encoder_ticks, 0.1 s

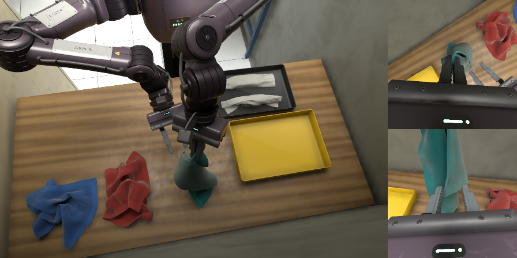R joints 117 52 -116 138 -54 -52 155, 514 -133 248, 88 12 -47, 13 -99 1, 34. L joints 136 -6 -113 66 -67 32 126, 581 -99 390, 41 -13 -90, -63 -76 -17, 3. Torso joints 704. Base. Camera 723 -164 1012, -31 11 -94, 25 97 3
3380,2640,723,3615,1439,1455,3815,34,3596,1977,760,2794,1286,2415,3476,3,704,0,0,2048

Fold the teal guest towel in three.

3365,2642,712,3592,1488,1452,3766,34,3596,1978,761,2795,1286,2414,3478,0,704,0,0,2048
